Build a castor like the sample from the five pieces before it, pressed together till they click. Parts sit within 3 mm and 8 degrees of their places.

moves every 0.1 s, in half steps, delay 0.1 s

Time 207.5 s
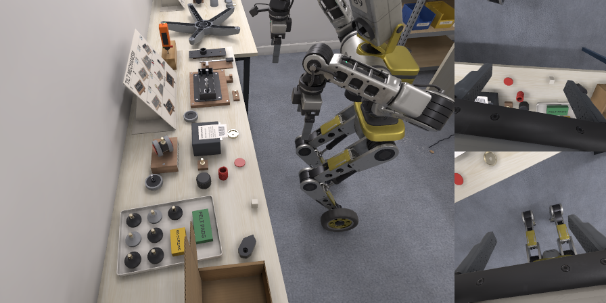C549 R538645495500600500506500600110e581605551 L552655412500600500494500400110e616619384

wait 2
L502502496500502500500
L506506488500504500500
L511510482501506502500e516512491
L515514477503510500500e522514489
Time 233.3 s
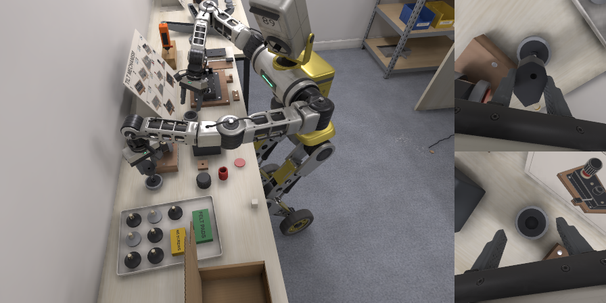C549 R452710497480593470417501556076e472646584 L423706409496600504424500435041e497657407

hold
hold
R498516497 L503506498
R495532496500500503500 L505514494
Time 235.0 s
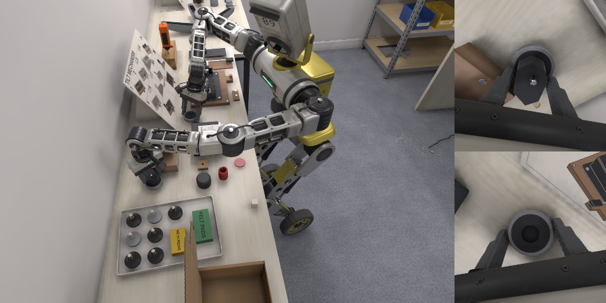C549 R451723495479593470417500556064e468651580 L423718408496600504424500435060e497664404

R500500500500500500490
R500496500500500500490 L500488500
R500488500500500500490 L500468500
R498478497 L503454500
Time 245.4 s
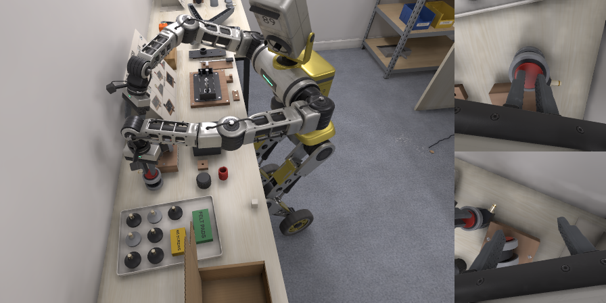C549 R408684444472593476435500576080e455634522 L425707406500600500402500520016e497657405

L502506499
L503514498500502500500
L503524498
L502536499
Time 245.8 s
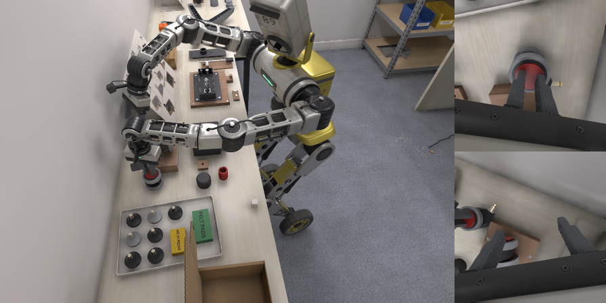C549 R408684444472593476435500576080e455634522 L425707405499600500402499521016e497658404

L502546499
L502552499
hold
L502548499
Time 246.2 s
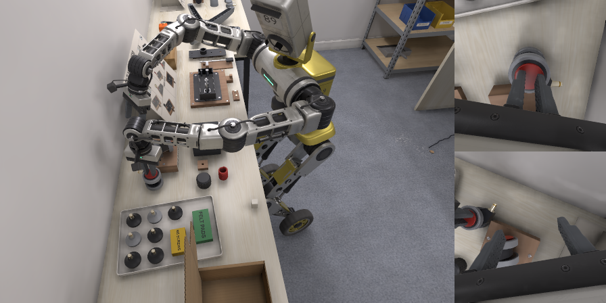C549 R408684444471593476435500576080e455634522 L425708406498600499402498521016e498658404

L502528499
L502510499
L502506499
hold
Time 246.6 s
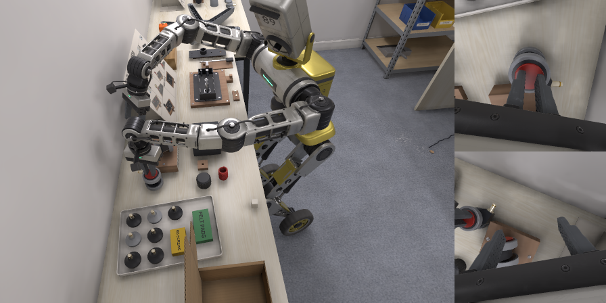C549 R408685444472593476435500576080e455634522 L425708405499600500402500521016e497658404

L502506499
hold
L502502499502500499540
L502486499502500499540
L500466500500500500540
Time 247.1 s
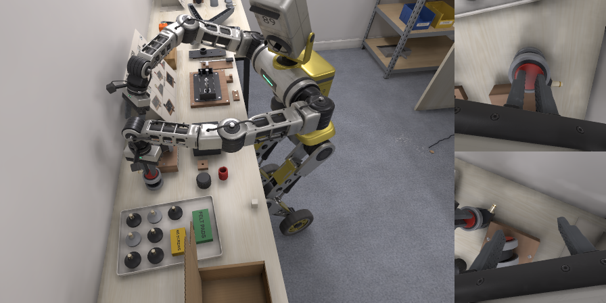C549 R408684444472593476435500576080e455634522 L425707405500600500402500521020e497658404

L497446500500500503500
L497442500500500507500
L494450499501500512500e512472476
L492460499499500513500
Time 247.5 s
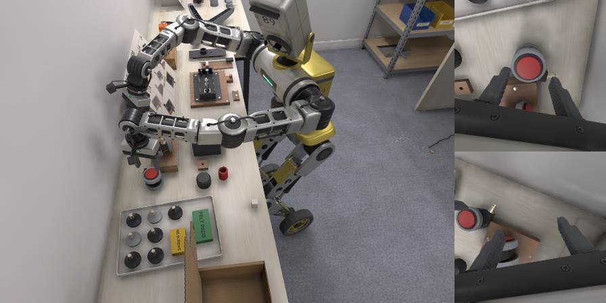C549 R408684444472593476435500576080e455634522 L425698405497600500402497521060e498653403

R500500500 L494478499
L498492501501500504500
hold
hold
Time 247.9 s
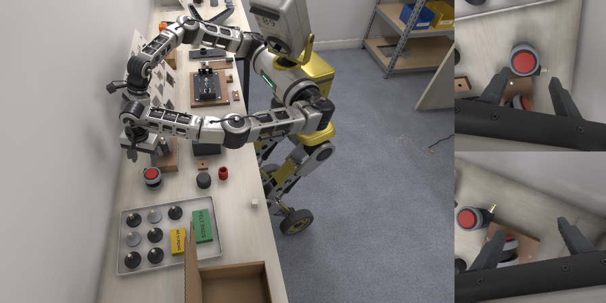C549 R408684444472593476435500576080e455634522 L424692405491600500403491521060e500650400

hold
hold
hold
hold
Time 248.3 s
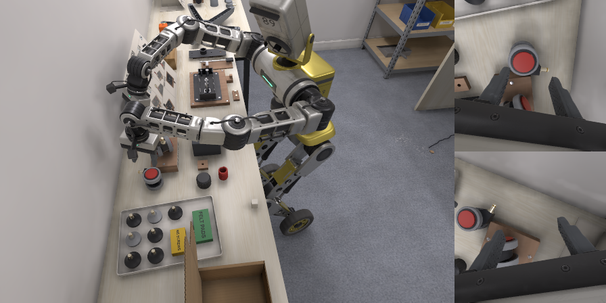C549 R408684444472593476435500576080e455634522 L424692405490600501403490521060e500650399

hold
hold
hold
hold
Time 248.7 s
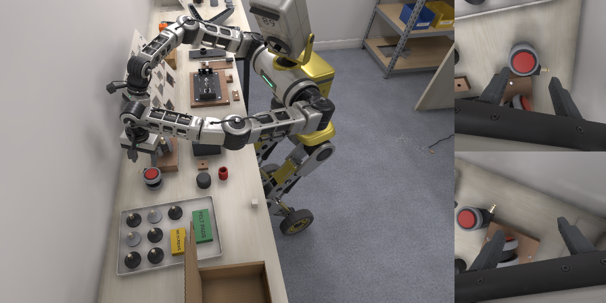C549 R408684444472593476435500576080e455634522 L424692405490600501403491521060e500650400

done
